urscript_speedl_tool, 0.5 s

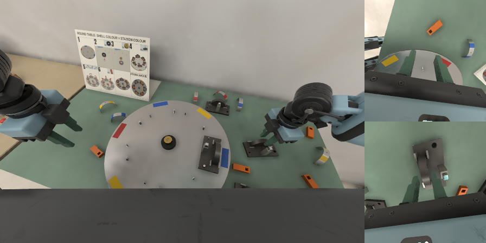R 330 428 226, 1 100 0, 5 0 -100, 27. L -314 304 170, -1 100 1, -4 -1 100, 40. Base. Head 0 54. Camera 1312, 0 81 59, 100 0 0

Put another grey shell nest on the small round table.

speedl(in_tool([-0.002, 0.002, 0.050, 0.00, 0.00, 0.00]), a=5) # right
rq_move(193) # right
speedl(in_tool([0.000, 0.000, 0.000, 0.00, 0.00, 0.00]), a=5) # left
rq_move(162) # left
set_base([0.000, 0.000, 0.000])
set_head([0.00, 0.00])
